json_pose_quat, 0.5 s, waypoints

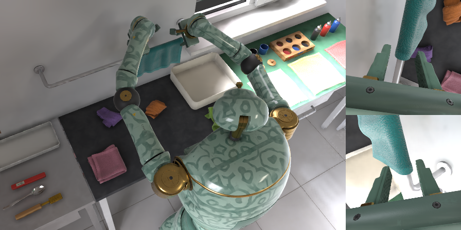R 648 -150 392, 56 0 -83, 83 -2 56, 39. L 655 73 398, 35 0 -94, -94 2 -35, 40. Base. Camera -288 493 1451, 46 -32 -83, -49 -87 6
{"right": {"position": [0.648, -0.150, 0.392], "rotation": [0.206, 0.683, 0.669, 0.207], "gripper": 0.039}, "left": {"position": [0.655, 0.073, 0.398], "rotation": [0.128, -0.690, 0.701, -0.127], "gripper": 0.040}, "base": [0.000, 0.000, 0.000]}

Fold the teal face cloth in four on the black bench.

{"right": {"position": [0.664, -0.149, 0.367], "rotation": [0.231, 0.675, 0.662, 0.230]}, "left": {"position": [0.665, 0.075, 0.372], "rotation": [0.130, -0.687, 0.703, -0.131]}}
